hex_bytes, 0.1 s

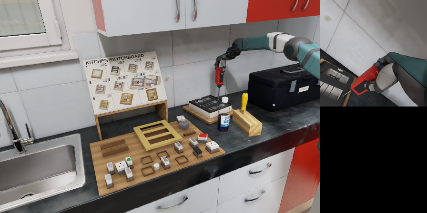R 364 386 1328, -5 98 17, -32 -18 93, 37, tips 15 21 124, 21 73 125, 4 72 125. Base. Camera 652, -2 42 91, 100 6 0

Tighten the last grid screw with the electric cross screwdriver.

800800800800800800C67800800800800800800800800800800800800
